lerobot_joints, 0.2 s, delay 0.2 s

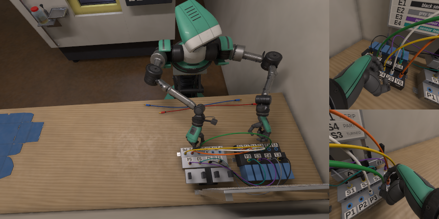R joints 127 16 -110 73 -111 66 -57, 731 -28 117, 41 38 -83, 68 -74 0, 0, tips 19 37 107, 21 53 109, 7 45 62, -10 44 56, -22 42 50. L joints 119 65 -99 98 63 -50 99, 690 283 111, 44 -51 -74, -76 -65 -1, 11, tips 17 -28 107, 18 -66 108, 6 -44 74, -10 -40 66, -21 -39 59. Torso joints 157. Base. Camera 929 -190 1003, -45 -3 -89, 3 100 -5
{"right_j1.pos": 127.2, "right_j2.pos": 15.8, "right_j3.pos": -110.0, "right_j4.pos": 72.9, "right_j5.pos": -111.1, "right_j6.pos": 66.5, "right_j7.pos": -56.6, "right_grip.pos": 0, "right_thumb_x.pos": 18.9, "right_thumb_y.pos": 37.1, "right_thumb_z.pos": 106.5, "right_index_x.pos": 20.6, "right_index_y.pos": 53.2, "right_index_z.pos": 108.5, "right_middle_x.pos": 6.7, "right_middle_y.pos": 44.8, "right_middle_z.pos": 62.3, "right_ring_x.pos": -10.2, "right_ring_y.pos": 43.5, "right_ring_z.pos": 55.9, "right_little_x.pos": -21.9, "right_little_y.pos": 42.2, "right_little_z.pos": 50.4, "left_j1.pos": 118.8, "left_j2.pos": 64.8, "left_j3.pos": -98.5, "left_j4.pos": 97.5, "left_j5.pos": 63.1, "left_j6.pos": -49.9, "left_j7.pos": 99.5, "left_grip.pos": 12, "left_thumb_x.pos": 17.4, "left_thumb_y.pos": -28.1, "left_thumb_z.pos": 106.6, "left_index_x.pos": 17.7, "left_index_y.pos": -65.7, "left_index_z.pos": 107.5, "left_middle_x.pos": 6.4, "left_middle_y.pos": -43.5, "left_middle_z.pos": 73.9, "left_ring_x.pos": -10.1, "left_ring_y.pos": -40.0, "left_ring_z.pos": 66.0, "left_little_x.pos": -21.5, "left_little_y.pos": -38.9, "left_little_z.pos": 59.5, "t1.pos": 156.6, "forward.pos": 0.0, "left.pos": 0.0, "turn_left.pos": 0.0}

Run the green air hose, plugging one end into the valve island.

{"right_j1.pos": 125.2, "right_j2.pos": 12.8, "right_j3.pos": -110.0, "right_j4.pos": 66.1, "right_j5.pos": -110.7, "right_j6.pos": 64.8, "right_j7.pos": -59.2, "right_grip.pos": 0, "right_thumb_x.pos": 19.1, "right_thumb_y.pos": 48.7, "right_thumb_z.pos": 100.0, "right_index_x.pos": 20.9, "right_index_y.pos": 42.1, "right_index_z.pos": 101.2, "right_middle_x.pos": 6.8, "right_middle_y.pos": 44.6, "right_middle_z.pos": 63.0, "right_ring_x.pos": -10.6, "right_ring_y.pos": 43.1, "right_ring_z.pos": 55.5, "right_little_x.pos": -22.2, "right_little_y.pos": 42.1, "right_little_z.pos": 50.0, "left_j1.pos": 122.2, "left_j2.pos": 63.5, "left_j3.pos": -99.8, "left_j4.pos": 104.6, "left_j5.pos": 63.4, "left_j6.pos": -53.9, "left_j7.pos": 102.2, "left_grip.pos": 12, "left_thumb_x.pos": 17.4, "left_thumb_y.pos": -27.4, "left_thumb_z.pos": 106.5, "left_index_x.pos": 17.9, "left_index_y.pos": -66.0, "left_index_z.pos": 107.5, "left_middle_x.pos": 6.4, "left_middle_y.pos": -43.6, "left_middle_z.pos": 74.1, "left_ring_x.pos": -10.1, "left_ring_y.pos": -40.0, "left_ring_z.pos": 66.2, "left_little_x.pos": -21.0, "left_little_y.pos": -38.9, "left_little_z.pos": 59.4, "t1.pos": 155.2, "forward.pos": -0.1, "left.pos": 0.0, "turn_left.pos": 0.0}
